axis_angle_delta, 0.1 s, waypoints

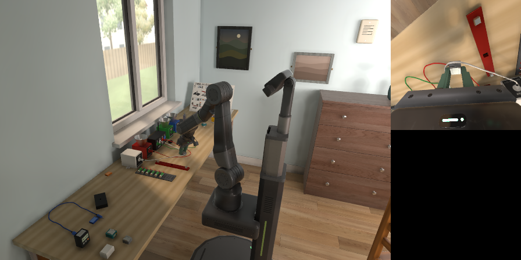R 424 -224 70, 30 -14 -94, 41 91 0, 26. Base. Camera -171 1145 870, 32 -86 -40, -94 -35 1

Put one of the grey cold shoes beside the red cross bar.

position: -1.5 0.4 -0.2; rotation: -0.03 0.05 -1.00 10.2; gripper: 2.3
base: 0.0 0.0 0.0
